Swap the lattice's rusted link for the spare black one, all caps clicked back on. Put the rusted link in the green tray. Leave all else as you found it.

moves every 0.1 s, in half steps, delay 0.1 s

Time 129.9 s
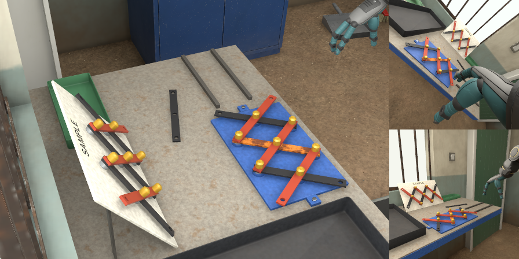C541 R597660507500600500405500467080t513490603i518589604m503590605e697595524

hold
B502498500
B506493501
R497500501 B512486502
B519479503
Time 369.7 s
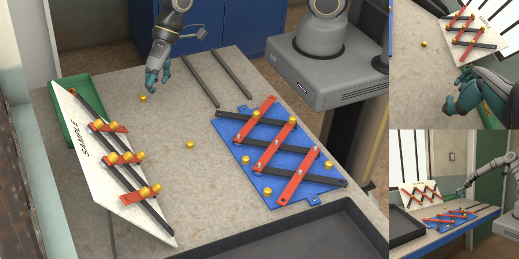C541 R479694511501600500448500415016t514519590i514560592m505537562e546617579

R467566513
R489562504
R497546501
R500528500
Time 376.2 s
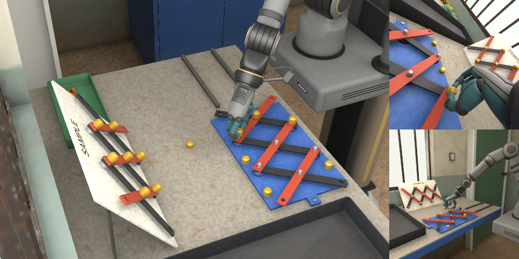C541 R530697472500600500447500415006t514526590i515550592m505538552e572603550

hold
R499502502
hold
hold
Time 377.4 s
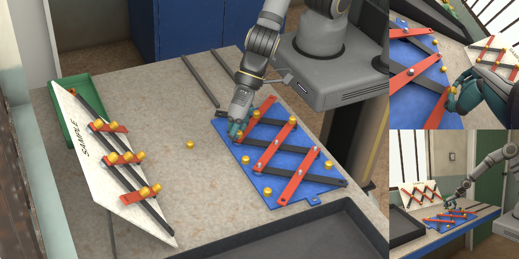C541 R530698472500600500447500415009t514523590i515553592m505538552e572603550

Rt499494500i499507499m500499504
Rt500497500m500499505
Rm500500505
Rm500500505
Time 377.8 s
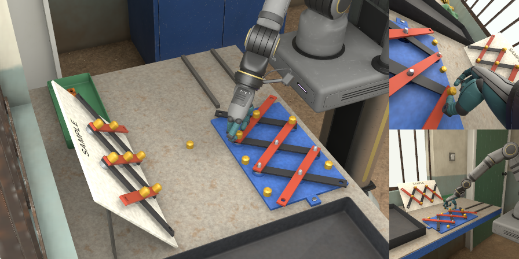C541 R530698472500600500447500415017t514519590i514559591m505537557e572603550

R500486500m500500505
R497470501m500499504
R476462499
R445468500
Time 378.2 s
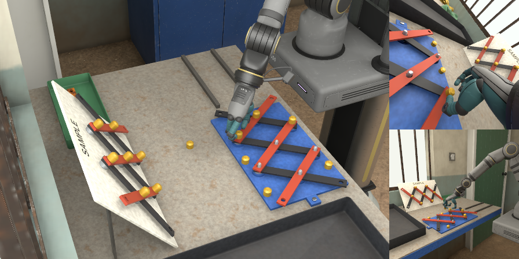C541 R530695472500600500447500415016t514519590i514560591m505537562e573603552

R408480498
R382492497
R372504498
R372518498
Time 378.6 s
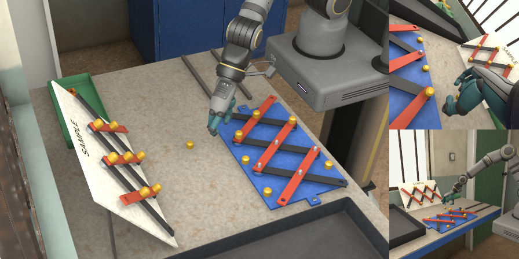C541 R515693471500600501447501415016t514519590i514560591m505536562e563607552

R401538499
R438560499
R471566500
R490560502
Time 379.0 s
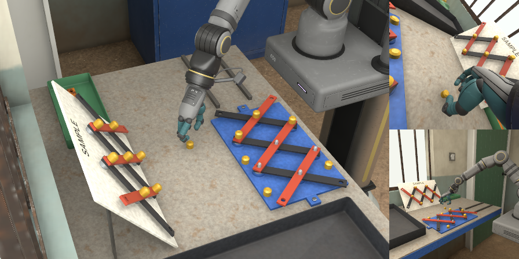C541 R503700471500600500447501415016t514519590i514560591m505536562e554614550

R497542501
hold
hold
hold
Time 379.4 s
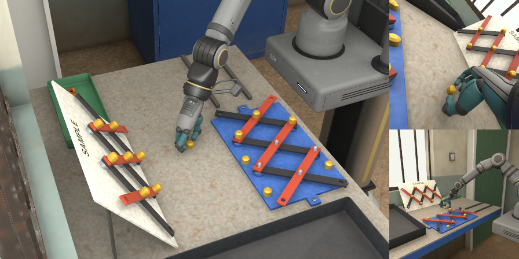C541 R503705471500600500447500415016t514519590i514560591m505536562e552616549

hold
R502500501t500501500i500499500
R504498502t500505500i500495500
hold
R502498501i500495500
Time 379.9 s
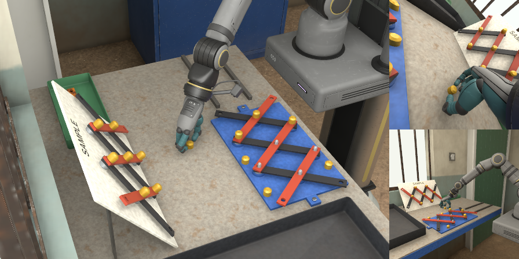C541 R503706471500600500447500415011t514522590i514556591m505536562e553616549

Ri501495500
Rt501502500i501495500
Ri501495500
Rt500501500i500499500
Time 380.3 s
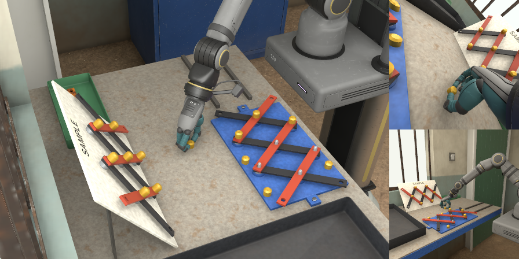C541 R503706471500600500447500415007t515524590i515551592m505536562e553616549

Rt500502499i500497498
Rt500507497i501494496m500500498
Rt501510496i502490495m500500497
R499496502i502491496
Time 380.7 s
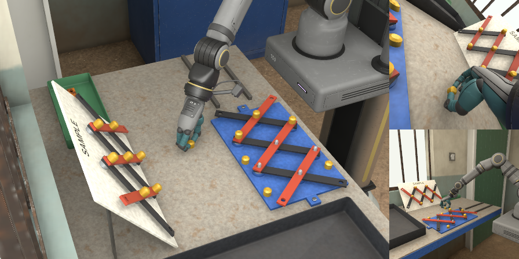C541 R503706471500600500447500415005t514525590i515550591m505536560e553616549

R499480502t501510496i502490496m500500497
R502460501i501490495
R516436499t501511496m500500497
R537426498t502511495
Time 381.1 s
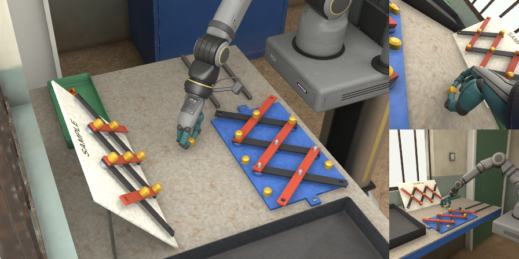C541 R503701471500600500447500415005t514525590i515550591m506537557e554614550

R575440496
R610462493m500500498
R635482492
R647494490
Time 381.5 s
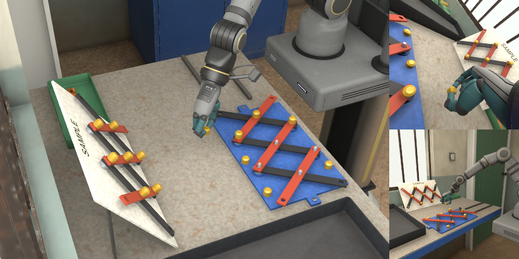C541 R517694470500600500447500415005t514525590i515550591m506537555e564607551

R648498491m500501498
R647498490
R634498493
R616500494
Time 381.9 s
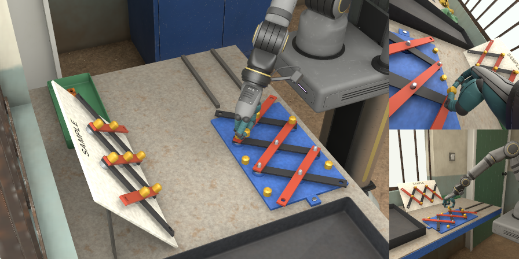C541 R539694468500600500447500415005t514525590i515550591m506538553e579602550

R586508497
R557514496
R531516499
hold
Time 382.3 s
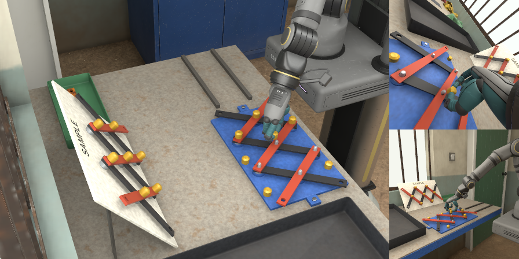C541 R550695467500600500447500415005t514525590i515550591m506538553e585601549

hold
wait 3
R498500499
hold
R498504499
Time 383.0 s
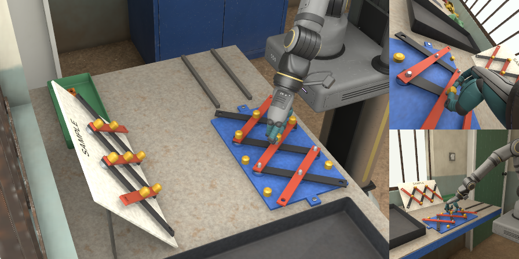C541 R551696467500600500447500415005t514525590i515550591m506538553e585601548

R497506501
R497510501
R499512502
hold
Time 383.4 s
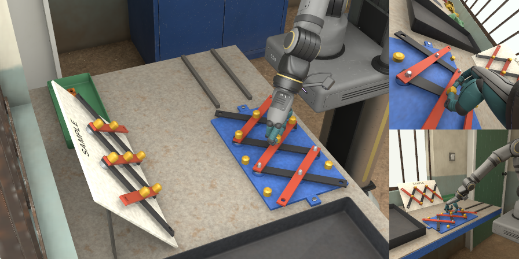C541 R551697467500600500447500415005t514525590i515550591m506538553e585601547

hold
hold
hold
Rt501508496i502492496
Rt500503499i500497499
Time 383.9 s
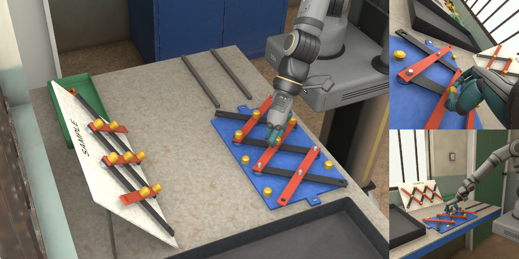C541 R551698467500600500447500415005t514525590i515550591m506538553e586601547

Rt500499500i500501500
Rt500498500
Rt500498500i500502500
Rt500497500i500502500
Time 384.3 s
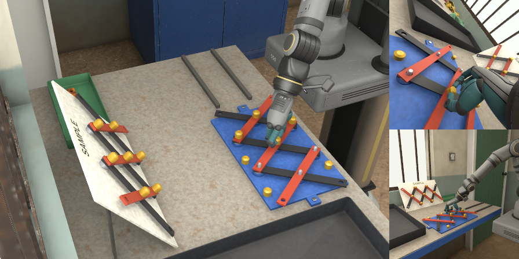C541 R551698467500600500447500415008t514524590i515551592m506538553e586601547

Rt499494500i499507499m500500501
Ri499508499m500499505
Rt500498500i499506500m500500505
Rm500500505
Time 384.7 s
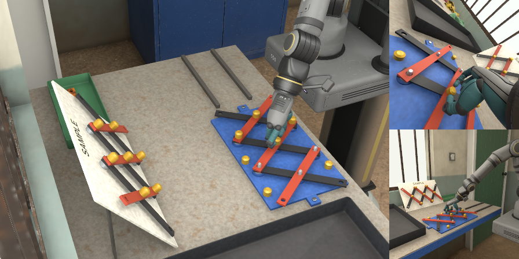C541 R551698467500600500447500415017t514518590i514558591m506537556e586601547

R497496501m500500505
R497482501
R492466498
R468464484m500500501
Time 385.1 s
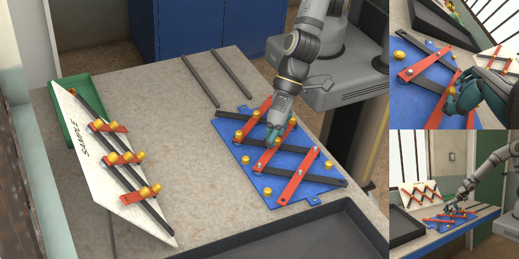C541 R551697467500600500447500415017t514519590i514560592m506537561e585601548

R440472467
R411488450
R397502442m500500501
R413528454
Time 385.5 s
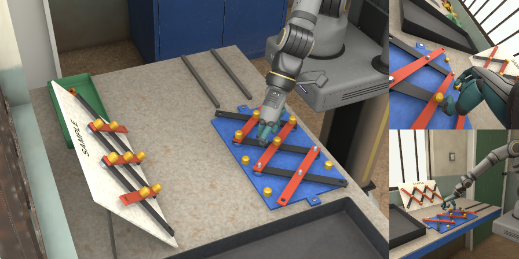C541 R543693462500600501447500415016t514519590i514560592m506537562e578604545

R441552470
R470562488
R487556496
R496536500
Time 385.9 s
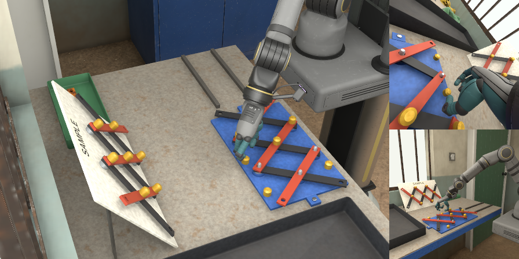C541 R533700457500600501447501415016t514519590i514560592m505537563e572609539

hold
hold
hold
hold
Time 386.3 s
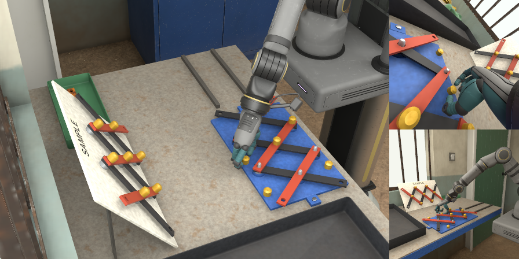C541 R533704457500600500447500415016t514519590i514560592m505537563e572610538

Rt500503500i500497500
R500498500t501505500i501495500
Ri501495500
Rt500503500i501495500
Ri501495500
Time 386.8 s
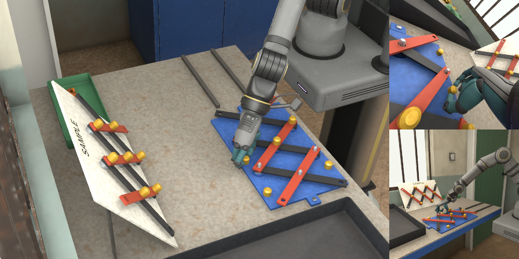C541 R533704457500600500447500415010t515523591i515555592m506537563e572610538

Rt500502500i500495500
Rt500502500i500495500
Rt500500499i500498499
Rt500504498i501495497m500500498
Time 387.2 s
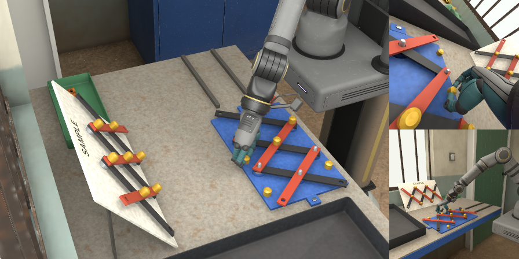C541 R533704457500600500447500415007t515524591i515551592m506537563e572610538

Rt501509496i502492495m500500497
Rt501510496i502491495
R499496502t501511495i502490495m500500497
R499484502m500500497
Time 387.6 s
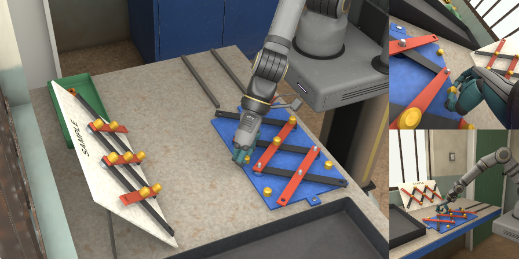C541 R533704457500600500447500415005t515525590i516550591m506537560e572610538

R500466500t501510496
R506448492m500500497e500486522
R516438481
R526450468
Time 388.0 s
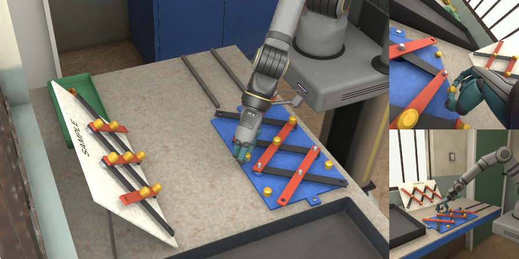C541 R534699457500600500447500415005t514526590i516550591m506537556e573608540

R533470458m500500498
R531494459
R523510471
R512512484m500501498
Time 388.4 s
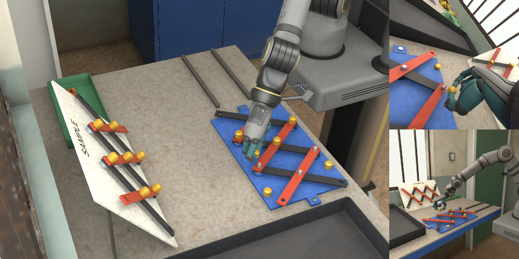C541 R538694451500600500447500415005t514526590i516550591m506537554e575609538

hold
hold
hold
hold
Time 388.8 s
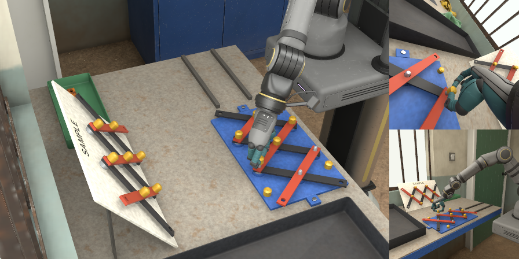C541 R540696449500600500447500415005t514526590i516550591m506538552e575610537

R499502502
hold
R499506502
R499508502
R499510502
R499512502
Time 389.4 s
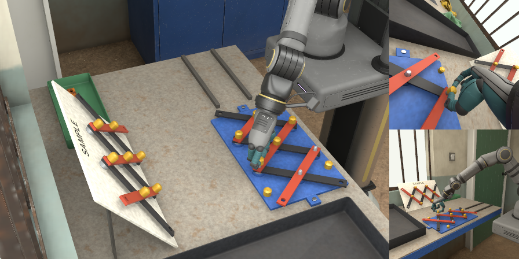C541 R540697449500600500447500415005t514526590i516550591m506538552e575610536

hold
hold
Rt503510496
hold
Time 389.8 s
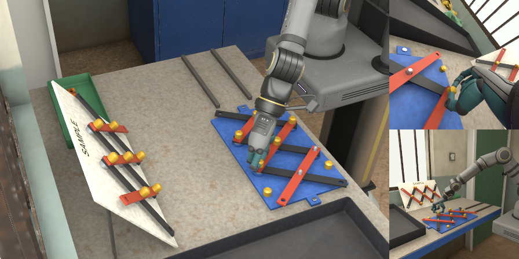C541 R540698449500600500447500415005t514526590i516550591m506538552e575610536

hold
Rt500505498i500495498
Rt499500500i500499500
Rt499499500i500501500
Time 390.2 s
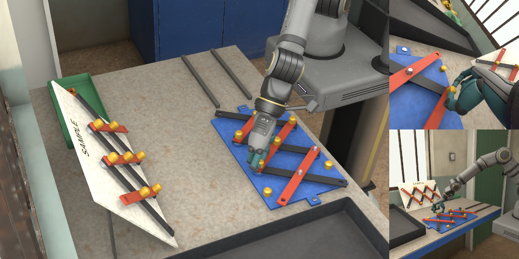C541 R540698449500600500447500415006t515525590i516550592m506538552e575610536

Rt499498500i500502500
Rt500498499i500502499
Rt500497500i500502500
Rt499493500i499508499m500499504
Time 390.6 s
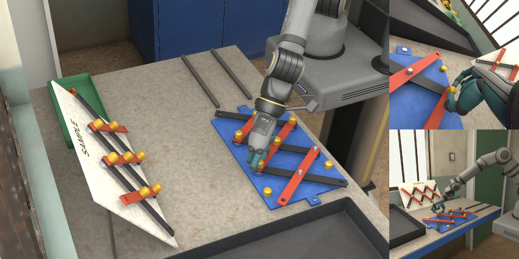C541 R540698449500600500447500415009t514523590i516553592m506538552e575610536

Rt499496500m500498506
Ri498505500m500498506
Rm500500505
R499490502m500501504
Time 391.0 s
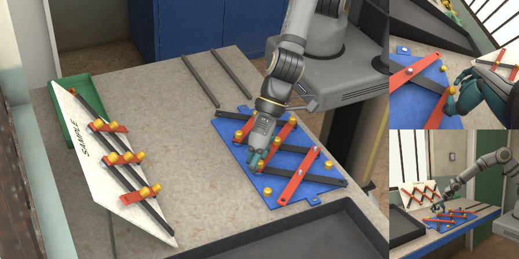C541 R540698449500600500447500415016t514519590i515560591m506536558e575610536

R499476502
R502466487
R507466463m500500501
R514480434
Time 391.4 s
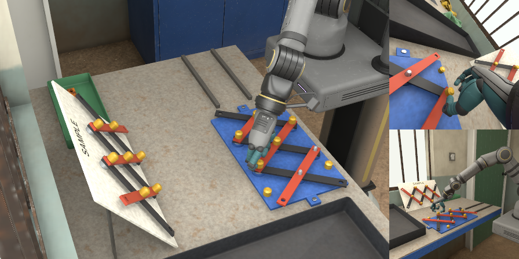C541 R540695449500600500447500415017t514519590i514560592m506537562e575610536

R518496411
R517520417
R512542442
R506556469
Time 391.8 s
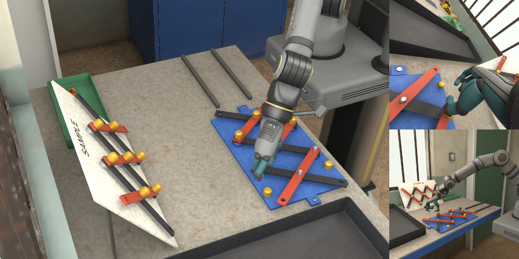C541 R542695437500600501447501415017t514519590i514560592m506537562e575617528

R503552488
R499540497
hold
R499510502498500499500
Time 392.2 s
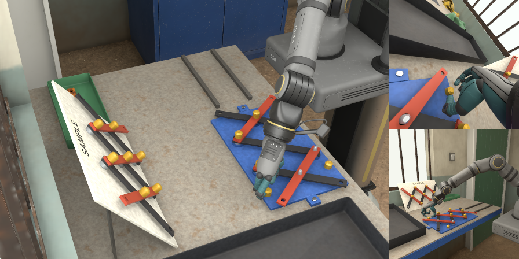C541 R543703434500600500447500415017t514519590i514560592m506537562e575621525

hold
hold
hold
R499500502t500502501i500497500
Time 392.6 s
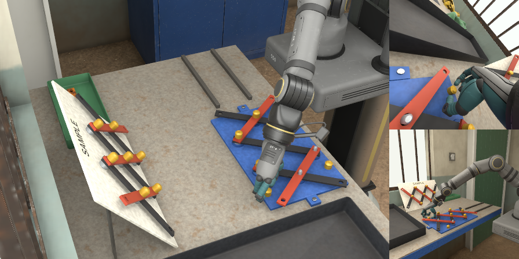C541 R543704434500600500447500415017t514519590i514560592m506537562e575621525

R501500503t501505500i501495500
Ri501495500
Ri501495500
Ri500495500
R497498501t500502500i500495500
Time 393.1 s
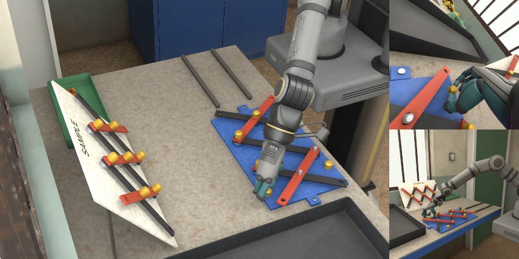C541 R543704434500600500447500415009t514524590i515554592m506537562e575621525

Rt500502500i500495500
Rt500499500i500499499
Rt500503498i501496497m500500499
Rt501508496i502493495m500500497
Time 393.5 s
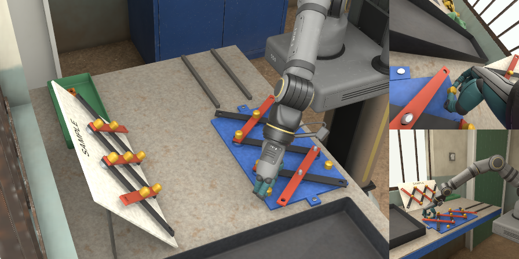C541 R543704434500600500447500415007t514523590i515551592m506537562e575621525

Rt501510496i502491495
R499496502m500500497
R499482502t501510497i501490496m500500497
R501466503
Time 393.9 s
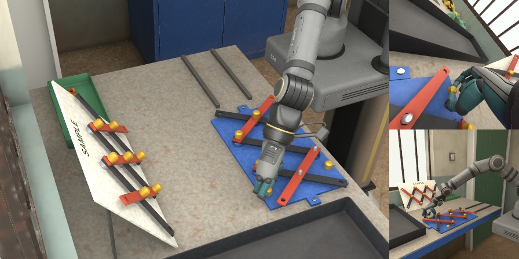C541 R543704434500600500447500415005t514526590i516550591m506537559e575620525

R512448508t501510496m500500497
R529438518
R555448533
R576466545i502490494m500500498
